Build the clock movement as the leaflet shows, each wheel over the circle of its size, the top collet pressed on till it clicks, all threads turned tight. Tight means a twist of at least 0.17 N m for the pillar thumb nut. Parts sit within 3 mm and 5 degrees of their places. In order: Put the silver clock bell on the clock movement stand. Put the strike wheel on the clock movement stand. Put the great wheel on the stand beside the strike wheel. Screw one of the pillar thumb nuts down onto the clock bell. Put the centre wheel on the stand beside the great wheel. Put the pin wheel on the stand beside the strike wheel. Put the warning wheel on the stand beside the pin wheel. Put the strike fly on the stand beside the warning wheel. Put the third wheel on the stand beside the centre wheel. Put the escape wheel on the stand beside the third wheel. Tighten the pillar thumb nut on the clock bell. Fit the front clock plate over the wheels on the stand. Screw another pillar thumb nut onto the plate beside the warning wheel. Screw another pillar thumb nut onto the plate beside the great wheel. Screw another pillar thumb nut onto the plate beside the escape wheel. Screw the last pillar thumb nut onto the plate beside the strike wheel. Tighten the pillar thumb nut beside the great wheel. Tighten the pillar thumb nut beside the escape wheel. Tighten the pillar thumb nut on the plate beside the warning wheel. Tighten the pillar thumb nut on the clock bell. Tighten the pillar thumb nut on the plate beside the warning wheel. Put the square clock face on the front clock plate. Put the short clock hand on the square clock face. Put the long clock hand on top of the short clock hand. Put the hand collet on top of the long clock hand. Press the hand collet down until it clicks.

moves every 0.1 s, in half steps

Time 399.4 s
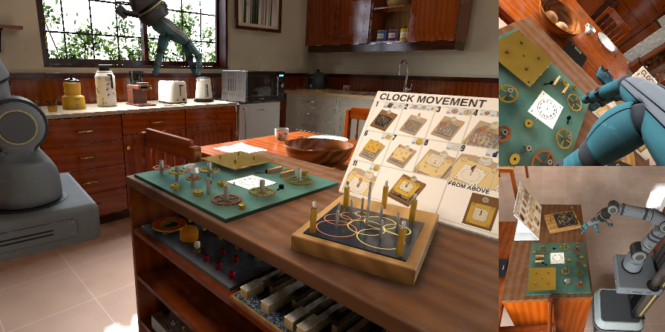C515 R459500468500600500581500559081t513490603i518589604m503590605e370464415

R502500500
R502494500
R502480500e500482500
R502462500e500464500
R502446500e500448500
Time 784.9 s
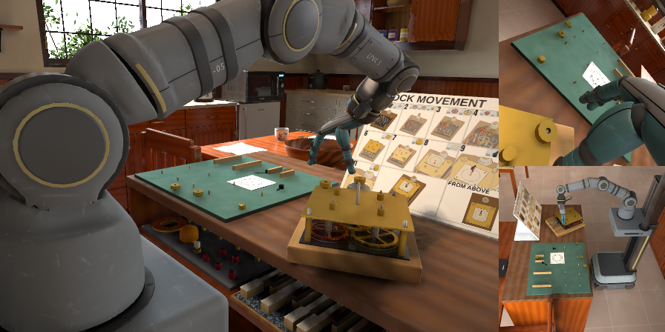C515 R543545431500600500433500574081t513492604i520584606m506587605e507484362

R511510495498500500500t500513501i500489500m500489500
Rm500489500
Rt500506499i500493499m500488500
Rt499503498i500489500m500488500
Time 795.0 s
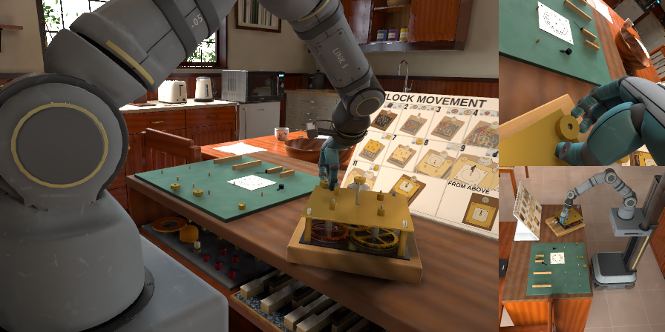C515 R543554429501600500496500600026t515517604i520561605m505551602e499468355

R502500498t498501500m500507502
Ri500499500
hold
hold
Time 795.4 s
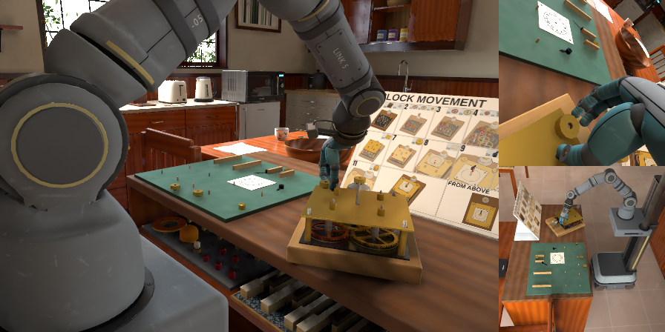C515 R543554429501600500497500600032t513517604i520561605m505561605e499468355

R492500499500488502500
R484500500500474502500
R482500501498456502500
R484498502498446502500
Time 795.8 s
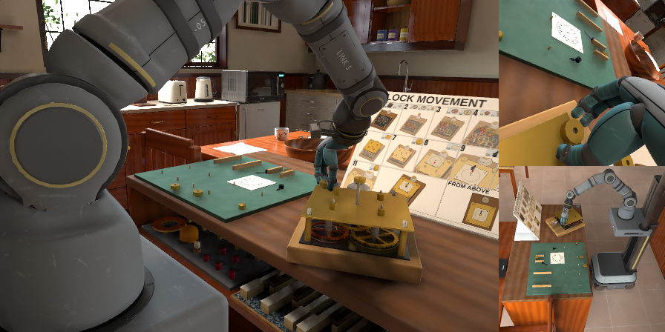C515 R541554429500600500486500599032t513517604i520561605m505561605e500469355

R488498500498444502500
R492500499500450502500
R496500499500466502500
hold
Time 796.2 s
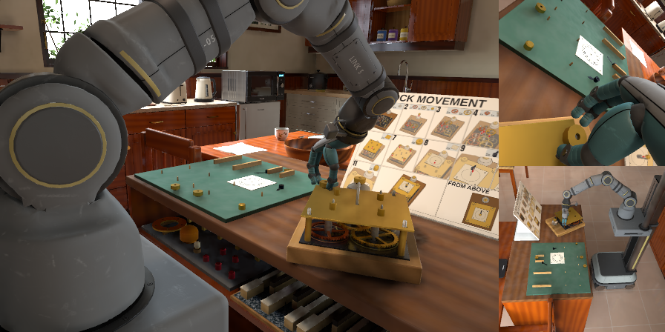C515 R539554430500600499458500591032t513517604i520561605m505561605e503474356

hold
hold
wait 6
R506498499t500501500i500498500m500499500
R510498497502500498500t500504500i500495500m500496500
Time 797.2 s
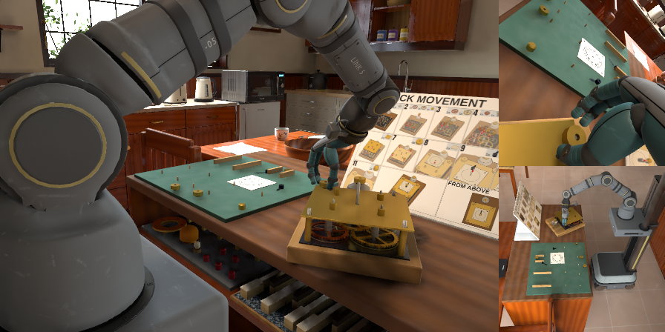C515 R539554430499600499457500590032t513517604i520561605m505561605e504475357

R512498498
Rt500504500i500495500m500496500
Rt500498500i500495500m500496500
Ri500495500m500496500
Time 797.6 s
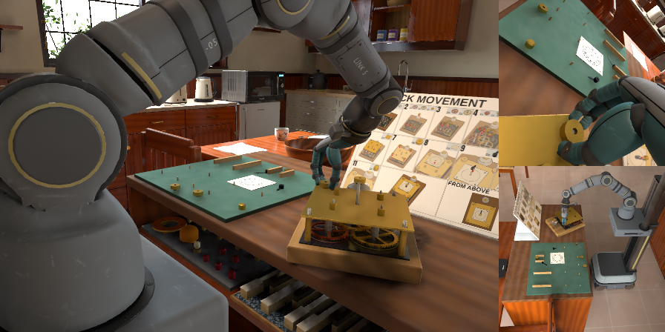C515 R541554429500600500457500590023t513519604i520554605m505556605e504476356

Ri500495500m500496500
R500500498i500500499m500496500
Ri500501500m500496501
Rm500496501
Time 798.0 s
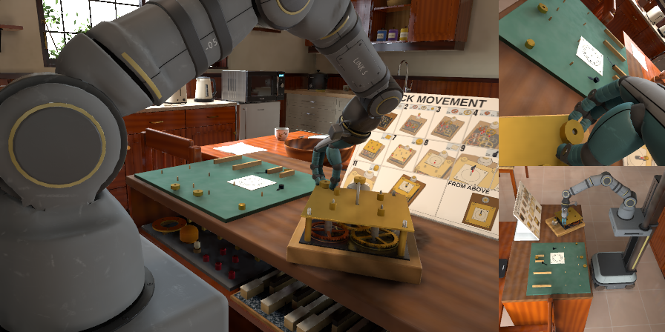C515 R541554430500600500457500590023t513517604i520554605m505552606e504476356

Rt500507499i499496499m500498499
Rt501519496i498490497m499493496
Rt502523494i498488496m499491494
Rt501514497i499495498m500496497
Rt501501500i500504500m501506500
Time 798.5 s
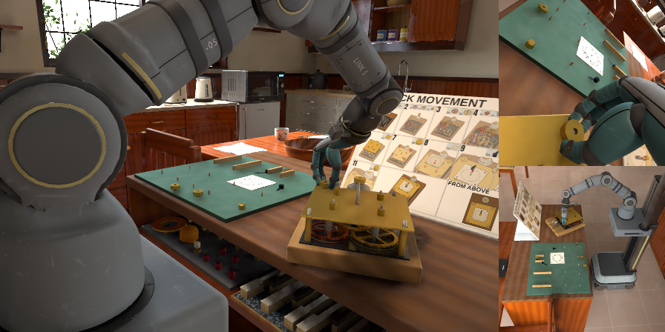C515 R541554429500600500456500590017t512522604i520552605m505551605e504476356

Rt501494501i500510501m501511501
Rt501493501i500510501m500511501
Rt501493500i500508500
Rt500497500i500503500m500503500
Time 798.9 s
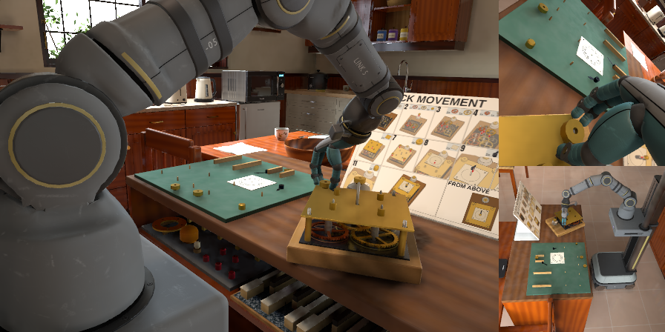C515 R541554429500600500457500590033t513517605i520562606m505562606e504475356

hold
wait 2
R500482500
R500464500
R502450500
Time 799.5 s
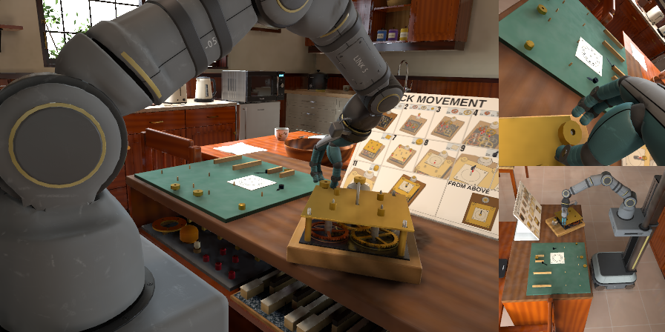C515 R541552429500600500457500590035t513515604i520563606m506563605e504475356

R500448500
R500462500
R500478500
hold
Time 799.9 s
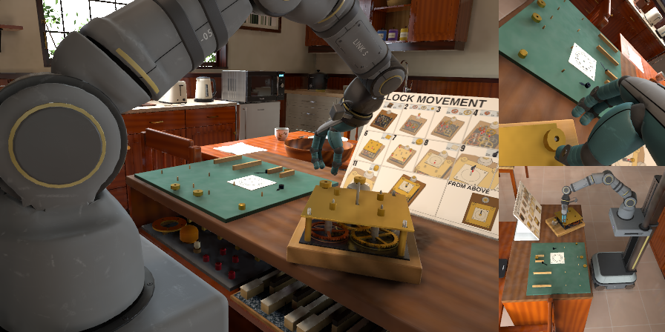C515 R541546430500600500457500590035t513516604i520563606m506563605e502472355

hold
hold
Rt500498500i500502500m500502500
Rt500492500i500508500m500508500
Rt500487500i500513500m500513500
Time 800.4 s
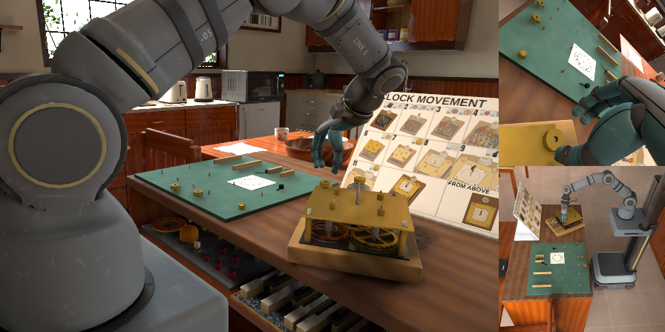C515 R541545430500600500457500590039t513514604i520565606m506565605e502472355

Rt500483500i500517500m500517500
Rt500482499i500515500m500518500
Rt500485498i500514498m500515499
hold
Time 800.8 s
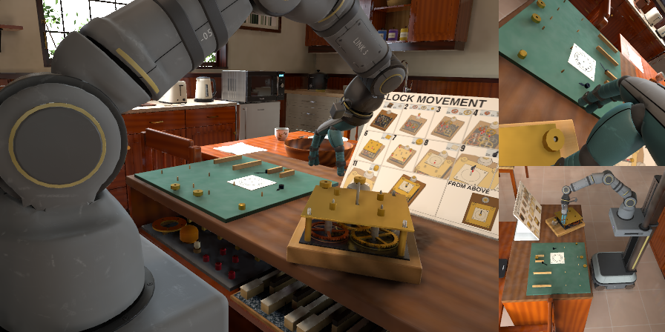C515 R541545430500600500457500590079t513494604i520585606m506586606e502472355

Rm500504500
Rt500498500
Rt500501501i500501500m500499501
R500498498500490500500t500512502i500495500m500493500
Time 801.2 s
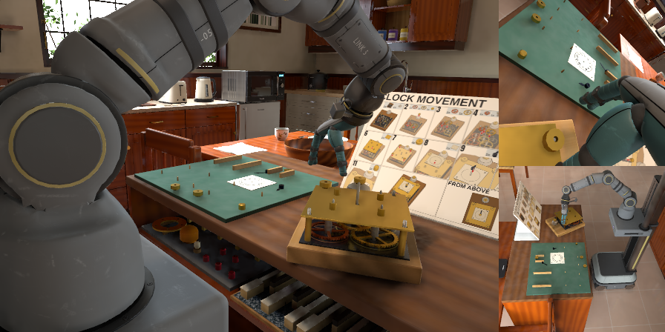C515 R541545430500600500457500590081t512489603i520586605m506590606e502472355

R502498498500474500500t500517502i500490500m500488500
R502502498500460500500t500514501i501489500
R502508498500452500500t500509500i501490500m500489500
R500510498500460500500t500508500i500489500m500488500
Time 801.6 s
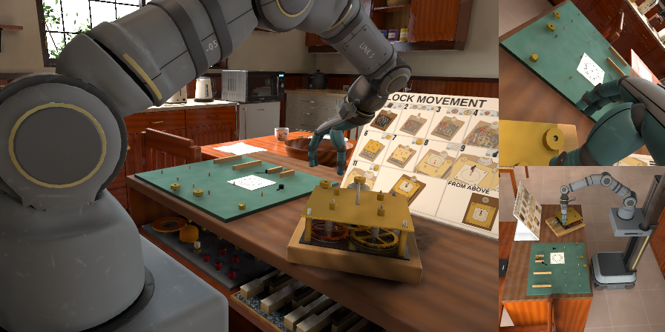C515 R541545430500600500445500583060t513505605i520576606m506579606e505477357

Rt500510500i500489500m500488500
Rt500510500i500490500m500488500
R500500500500496500500t500504499i500499499m500498499
Rt501516497i499493499m499492498
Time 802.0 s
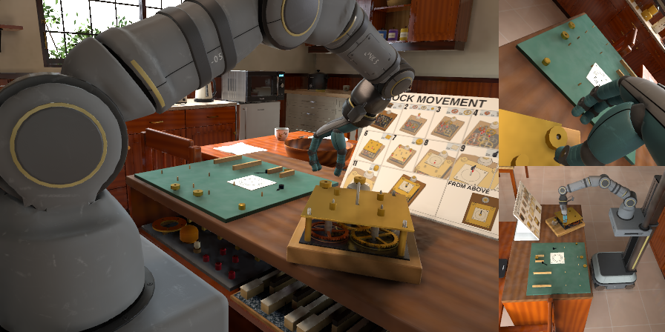C515 R541547429500600500433500575036t513515605i520563606m506564605e506480359

Rt500502500i500498500m500497500
Rt501509498i500493499m500494499
Rt500495501i500501500m500500501
hold
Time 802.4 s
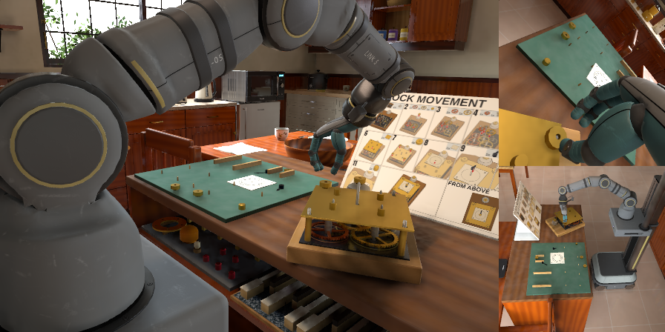C515 R541547429500600500433500574024t513523604i520559605m505560604e506481359

hold
R500510498
R498522498
R498530498500500502500
